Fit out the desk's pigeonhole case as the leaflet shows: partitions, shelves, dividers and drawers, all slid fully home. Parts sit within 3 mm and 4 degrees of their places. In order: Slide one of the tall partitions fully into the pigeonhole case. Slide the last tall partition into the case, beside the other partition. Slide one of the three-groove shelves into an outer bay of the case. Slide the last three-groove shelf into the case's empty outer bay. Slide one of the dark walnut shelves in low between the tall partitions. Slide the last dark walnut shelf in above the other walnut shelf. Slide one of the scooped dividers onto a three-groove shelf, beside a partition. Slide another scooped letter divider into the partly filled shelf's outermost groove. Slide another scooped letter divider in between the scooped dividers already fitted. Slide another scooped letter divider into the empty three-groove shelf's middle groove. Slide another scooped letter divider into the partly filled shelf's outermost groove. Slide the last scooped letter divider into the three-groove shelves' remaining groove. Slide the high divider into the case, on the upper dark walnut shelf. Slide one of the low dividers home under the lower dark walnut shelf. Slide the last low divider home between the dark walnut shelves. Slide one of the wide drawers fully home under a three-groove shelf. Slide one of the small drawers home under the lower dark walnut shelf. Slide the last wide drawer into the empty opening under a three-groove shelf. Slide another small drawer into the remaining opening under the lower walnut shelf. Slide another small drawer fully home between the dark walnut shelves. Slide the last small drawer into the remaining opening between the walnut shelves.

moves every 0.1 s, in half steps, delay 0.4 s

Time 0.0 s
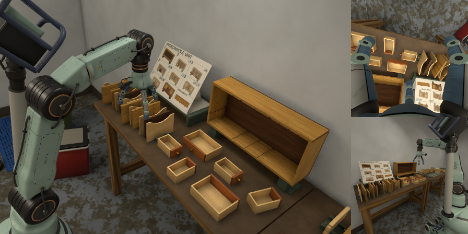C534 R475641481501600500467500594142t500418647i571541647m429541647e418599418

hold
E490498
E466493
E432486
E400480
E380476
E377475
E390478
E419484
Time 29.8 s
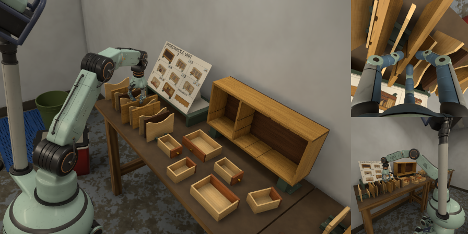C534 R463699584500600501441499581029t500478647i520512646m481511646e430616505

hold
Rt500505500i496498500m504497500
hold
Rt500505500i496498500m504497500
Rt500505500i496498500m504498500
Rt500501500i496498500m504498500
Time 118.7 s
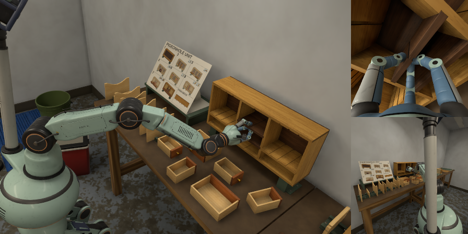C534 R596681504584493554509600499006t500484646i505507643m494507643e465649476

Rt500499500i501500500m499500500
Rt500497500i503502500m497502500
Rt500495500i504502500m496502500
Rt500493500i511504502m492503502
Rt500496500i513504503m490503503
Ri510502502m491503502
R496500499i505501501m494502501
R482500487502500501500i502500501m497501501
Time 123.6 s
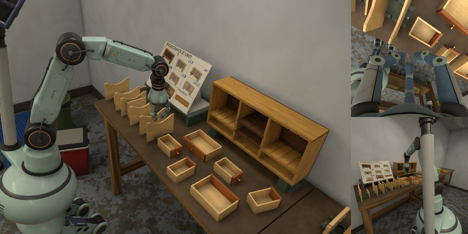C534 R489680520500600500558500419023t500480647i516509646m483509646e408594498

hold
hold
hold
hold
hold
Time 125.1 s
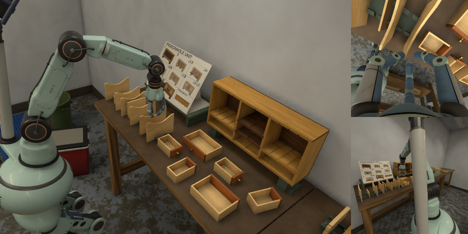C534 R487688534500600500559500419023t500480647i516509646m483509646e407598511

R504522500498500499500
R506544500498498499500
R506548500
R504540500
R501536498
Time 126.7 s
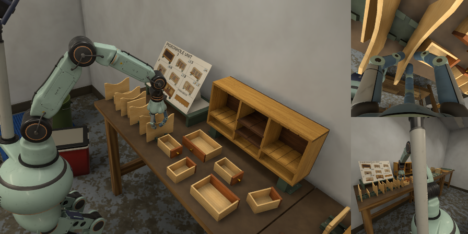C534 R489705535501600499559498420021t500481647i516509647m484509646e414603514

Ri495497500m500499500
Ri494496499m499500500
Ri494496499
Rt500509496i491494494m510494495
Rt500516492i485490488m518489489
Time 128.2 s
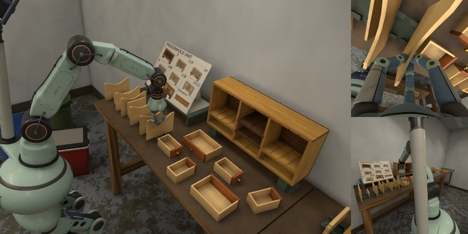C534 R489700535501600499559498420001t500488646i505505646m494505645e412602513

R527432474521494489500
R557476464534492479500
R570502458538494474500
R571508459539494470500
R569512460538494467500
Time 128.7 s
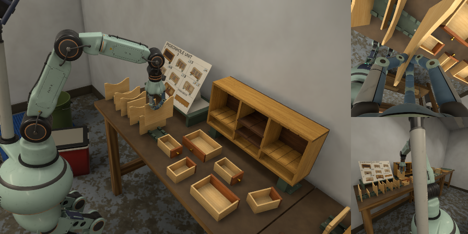C534 R487674532503600502560500420001t500488646i504505646m494505645e403595509

R569516460538496467500
R570516462536498467500
R567516465534500466500
R564516467532502465500
R562518466531502465500
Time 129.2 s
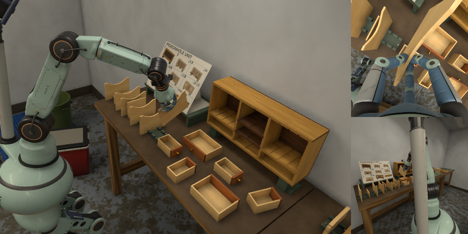C534 R505672522524590536567511427001t500488646i504505646m494505645e405595501

R562520466529504462500
R560522467530506460500
R556522470530508460500
R553522473530510460500
R552522477528510459500
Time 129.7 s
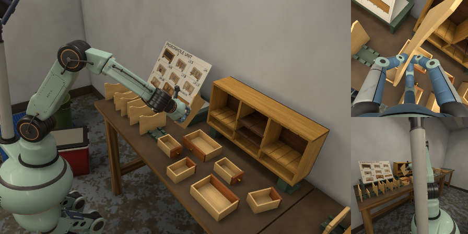C534 R523675514548563561572512431001t500488646i504505646m494505645e415600493

R551522479525512458500
R548522486521512463500
R547520494518512468500
R545510511512508479500
R540504524
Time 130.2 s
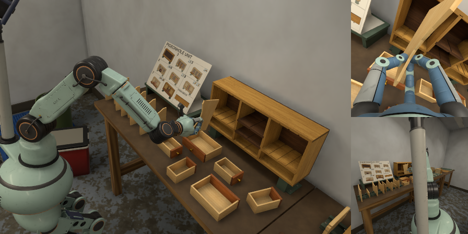C534 R539679506569522569570504429001t500488646i504505646m494505645e430613485

R521500519
R506500507
hold
hold
R503500503500502500500
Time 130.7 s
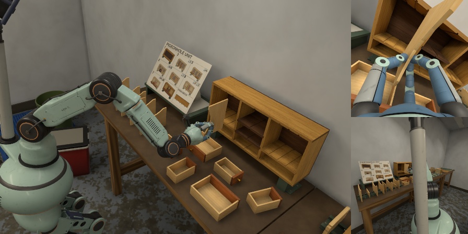C534 R552682506576496565565498424001t500488646i504505646m494505645e442627484

R508498507501502498500
R511498511501502498500
R511498511501504498500
R509498510
R509498510
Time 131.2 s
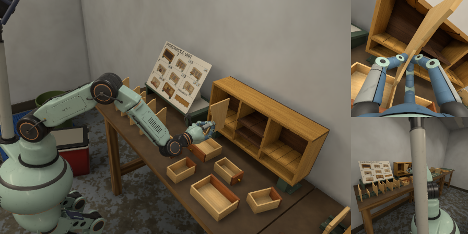C534 R554682507577496564564498423001t500488646i504505646m494505645e442627485

R507498505500502500500
R505498504
R503498503501502498500
hold
hold
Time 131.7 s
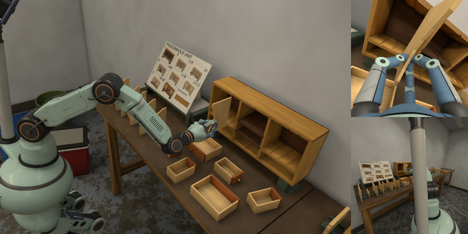C534 R556681510578495563563497422001t500488646i504505646m494505645e443629487

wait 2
R501500503
R506500507
R510500508
R512500509
R512500509
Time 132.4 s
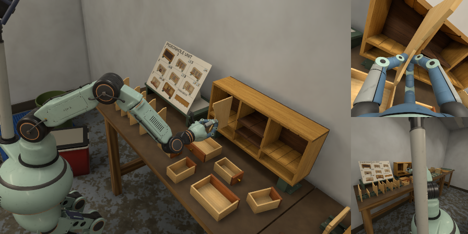C534 R557681510579494562562497421001t500488646i504505646m494505645e443629487

R506500507
R503500503
hold
hold
R517500513
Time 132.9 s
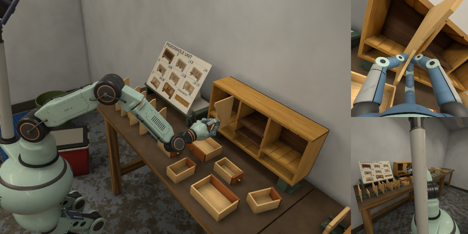C534 R560681512579494562562497421001t500488646i504505646m494505645e444630488

R534500524
R544502532
R545500532
R547500535
R547500535
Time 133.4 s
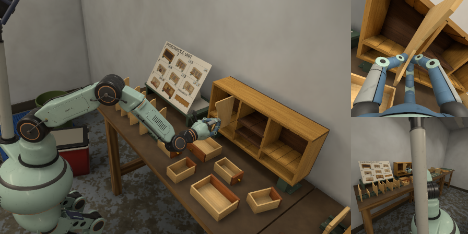C534 R561681514578494562562497421001t500488646i504505646m494505645e445632489

R545500534
R540502530
R530502522
R520502514
R517502511
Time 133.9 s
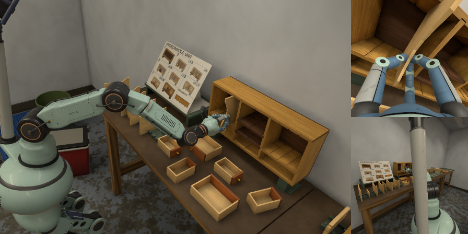C534 R574681523578494562562497421001t500488646i504505646m494505645e450642492

R515502510
hold
R503500503
hold
hold
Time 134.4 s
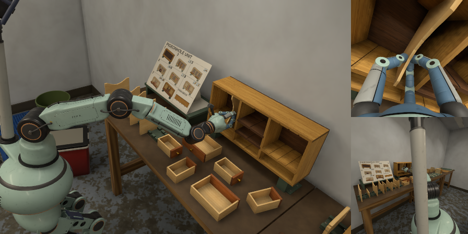C534 R582681528578494562562497421001t500488646i504505646m494505645e453651494

R502500501
R500500500t500514493i485490489m514491490
Rt500505498i495496497m505497497
Rt500499500i501500500m499500500
Rt500497500i503501500m497501500
Rt500495500i504502500m496502500
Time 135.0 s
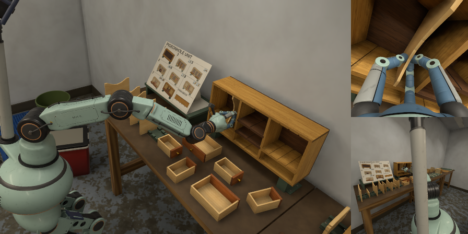C534 R582681529579494562562497421001t500488646i504505645m494505645e453651494

Rt500494499i508503500m494502500
Rt500496499i509503500m494502501
Rt500499500i507502501
R499500497i503501501
R491498490496500499500m498501501
R477498481493500495500
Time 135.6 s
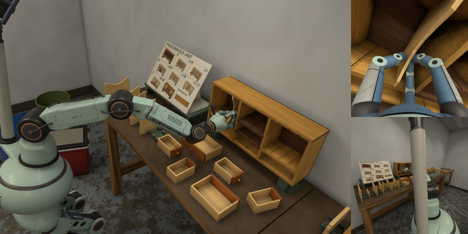C534 R582681529579494562562497421012t500483647i509507646m490507645e453651494

R452498464495500496500
R427498455494496498500t500499500i501501500m498501500
R418496486487486495500
R419498527478474490500
R424500554473464487500i501500500
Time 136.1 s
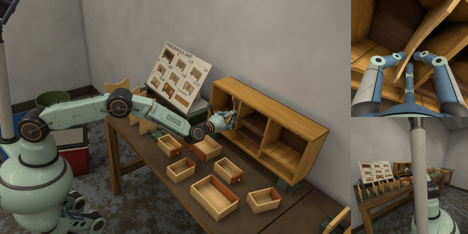C534 R580681527579494562561494421020t500482647i515509647m485509646e452648494

R428502565470462489500
R424502570470460489500
R424500571471458487500
R424500571471458487500
R424502570471460487500
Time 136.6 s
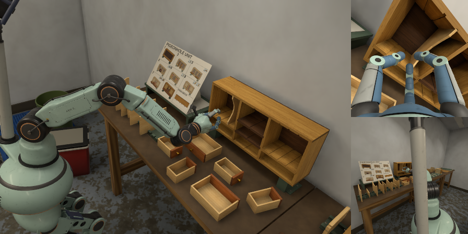C534 R559681528567499574572478434023t500481647i516510647m483510646e445633492

R422502571471460487500
R423500573471458487500
R424500571471458487500
R424500571472460485500
R424500570472460485500
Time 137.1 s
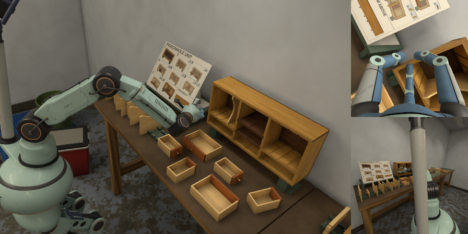C534 R538682547538516591585455472023t500481647i517510647m483510646e440625496

R425500568472462485500
R424500570472462483500
R422502569472460483500
R421504568474460484500
R419504567474462484500
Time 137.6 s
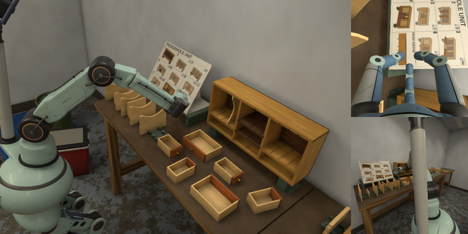C534 R516683567507538592580442518023t500481647i517510647m483510646e434618505

R417504565474462484500
R416502564474462484500
R413502565474462484500
R410504566475462482500
R411504565476462480500
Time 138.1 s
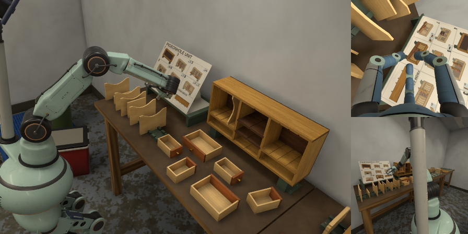C534 R493684585484562577556441559023t500481647i517510647m483510646e425613515

R411504565476462480500
R409504564477462481500
R407506563478462479500
R407506563479462477500
R406508562479462477500
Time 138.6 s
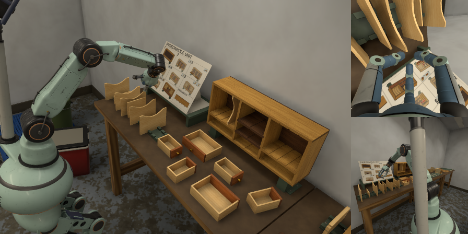C534 R469686603473582551519452586023t500481647i517510647m483510646e415609527

R402510561479462477500
R401512558481462478500
R400512556481462476500
R405510552483466477500
R422508541488472481500
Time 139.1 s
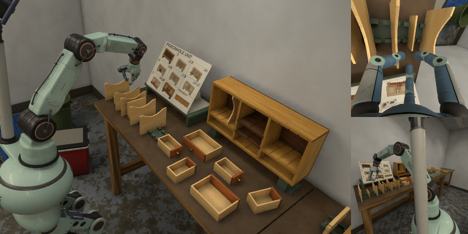C534 R443688620479595523478473594023t500481647i517510647m483510646e403609539

R444504528492480486500
R472502513495490492500
R492502503499498497500
hold
hold
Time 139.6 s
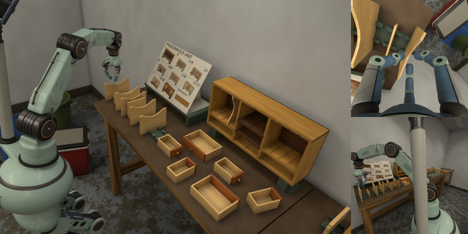C534 R418691634497600502445496583023t500481647i517510647m483510646e391614552

R505522498503500503500
R508544495507500505500
R508548495
R505540498504500501500
R500536500
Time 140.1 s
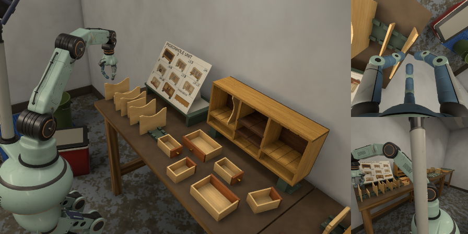C534 R415691636500600500441500581023t500481647i517510647m483510646e388614554

R500532500
R500520500
hold
hold
hold
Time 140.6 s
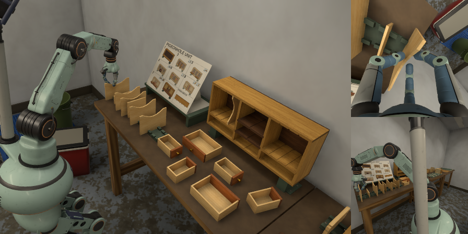C534 R416703635498600504441495581023t500481647i517510647m483510646e390615554

Rt500505500i495497500m504498500
hold
Rt500505500i495497500
Rt500505500i495497500m504498500
Rt500505500i495497500m504498500
Rt500501500i499499500
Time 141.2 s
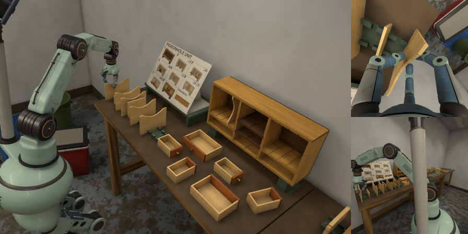C534 R416705635498600504441495581021t500482647i516509647m484510646e391616554

Rt500499499m504497500
Rt500499499m504497500
Rm504497500
Rm505496500
Ri497498499m502498499
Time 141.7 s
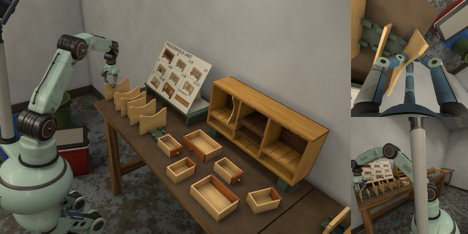C534 R416705635498600504441495581009t500488647i510507648m489507647e390616554

Rt500508496i489494494m509494493
Rt500515493i481489488m517489487
Rt500519489i479488484m521487483
R500494500t500518490m519488485
R500484500m520487484
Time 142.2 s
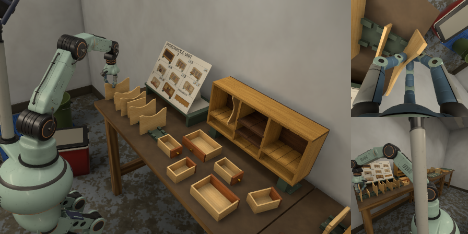C534 R416705635498600504441495581007t500485647i510506647m493505648e391616554

R500468500
R498452499
R495430496
R490408492
R487392489499500502500
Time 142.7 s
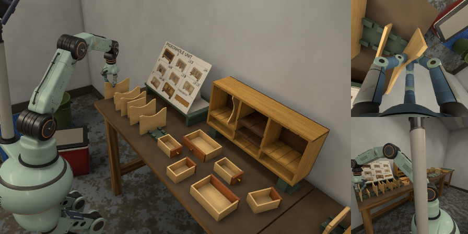C534 R416704635498600504441495581001t500488646i506504645m495504645e390615554

R487384484499504504500
R494408481498512512500
R509454478496524526500
R519488477495532535500
R523496479495532536500
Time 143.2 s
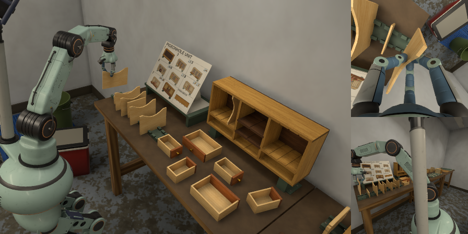C534 R414682633497600504441495581001t500487646i506504645m495504645e388610549

R521494478495532536500
R521492478495532536500
R523490479494532538500
R522490481494530538500
R522490481494530538500
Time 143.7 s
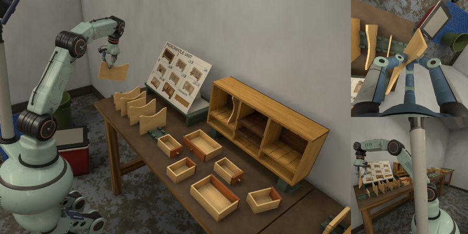C534 R416669627475597504463486592001t500487646i506504645m495504645e394610546

R523488479493528540500
R526490478493528540500
R528490478493528540500
R528490478493526540500
R528492478493526540500
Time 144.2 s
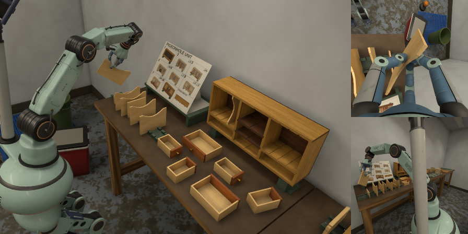C534 R421666622444582512498484599001t500487646i506504645m495504645e404614544

R529492479491526541500
R532492478491526541500
R535496477491526540500
R536496477491524540500
R539498476491524541500
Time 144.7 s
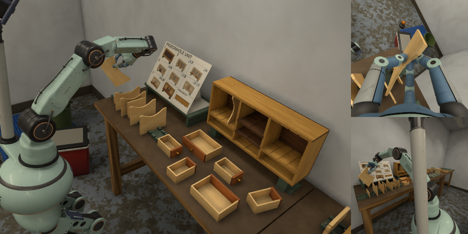C534 R427663616422557525528496596001t500487646i506504645m495504645e414618540

R541500477491526541500
R542500475491526541500
R544502474491524541500
R544504474489524541500
R545504472489524541500
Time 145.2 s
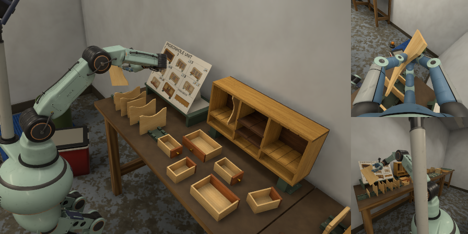C534 R437661610413527542548519586001t500487646i506504645m495504645e422621535

R547504471490524543500
R548508469490522543500
R548508469491522541500
R548508469491522541500
R547508467492522544500
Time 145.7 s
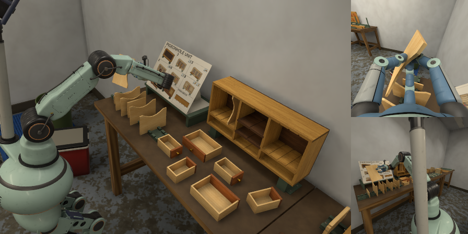C534 R449660604421499561553547570001t500487646i506504645m495504645e429624529

R548510463492520544500
R549510461494520545500
R550508459496520545500
R550508459496518545500
R549510456496516544500
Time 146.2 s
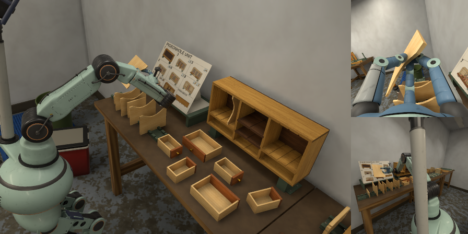C534 R463662595441476577542573554001t500487646i506504645m495504645e433626523

R548510454498518544500
R548510452499518547500
R548510452502516546500
R549512450504516546500
R548512448504516546500
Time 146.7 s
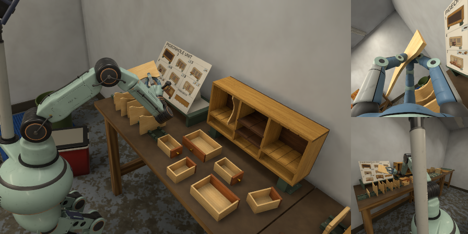C534 R478664584469461587515588545001t500487646i506504645m495504645e437626517

R547512445506516547500
R547512445506516545500
R549514446506516545500
R549516446508516546500
R547516445508516546500
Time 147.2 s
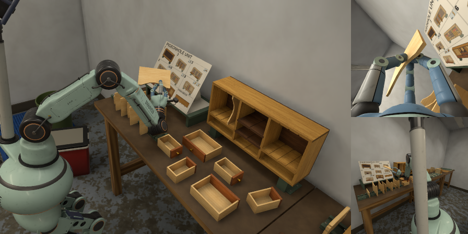C534 R492666570503453588483587546001t500487646i506504645m495504645e438626511

R546514447508516546500
R546516447508516546500
R546518447511516545500
R546518447511516545500
R545516449511518545500
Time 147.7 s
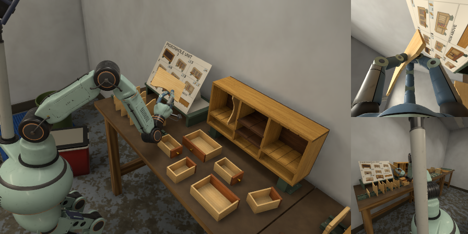C534 R507671554536456582455569556001t500487646i506504645m495504645e438624505

R543516448511518545500
R541518447513518544500
R540518447513520544500
R540516451514520542500
R541512460514518535500
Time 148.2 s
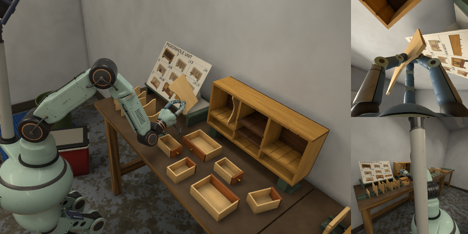C534 R520676539564471571441540570001t500487646i506504645m495504645e435620501

R542510480510514525500
R540506507504508512500
R532502518500504504500
R515500512
R502498501500500500500
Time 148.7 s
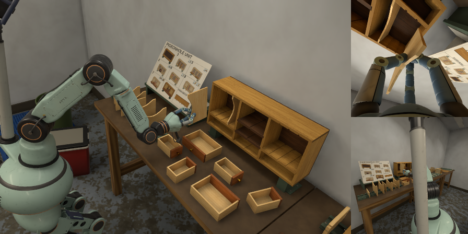C534 R532681525582491556444506583001t500487646i506504645m495504645e432615499

hold
hold
hold
R507500505
R512500509503498499500
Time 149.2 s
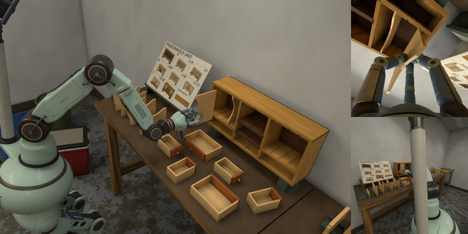C534 R539682527585495553447502585001t500487646i506504645m495504645e433616500

R514500509
R514500509503496499500
R512502509
R510502508
R506500507500498500500
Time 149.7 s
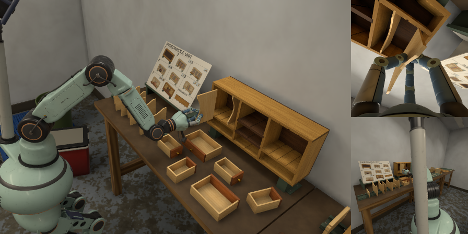C534 R540682528584494553446501584001t500487646i506504645m495504645e433617500

R505498504
R504498501
hold
hold
R501500503
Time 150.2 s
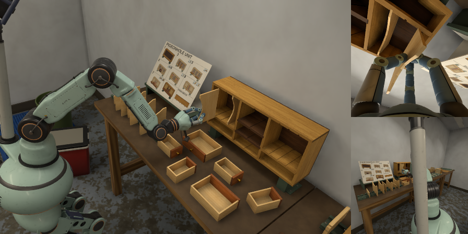C534 R543682530583494555444501583001t500487646i506504645m495504645e435619501

hold
R507498505
R510498508
R512500509
R512502509
hold
